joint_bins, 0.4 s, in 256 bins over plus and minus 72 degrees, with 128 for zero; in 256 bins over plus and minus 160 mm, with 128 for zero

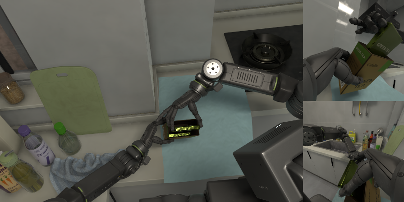R joints 90 6 -81 77 142 -69 -18, 372 158 225, -66 9 -74, -6 98 17, 80, tips 14 -18 100, 18 74 106, 3 75 105, -14 119 84, -29 93 82. L joints -8 88 -24 127 -120 -24 -124, 426 198 124, 24 -89 -38, -85 0 -53, 52, tips 13 -7 104, 18 -72 105, 3 -72 105, -11 -71 102, -23 -70 92. Torso joints 624. Camera -115 212 946, 64 4 -76, -5 -99 -10

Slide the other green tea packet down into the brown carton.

124 126 127 120 129 126 119 205 128 128 128 128 128 128 128 128 128 128 128 128 128 128 128 128 128 128 128 128 128 128 118 128 128 128 128 128 128 128 128 128 128 128 128 128 128 128 129
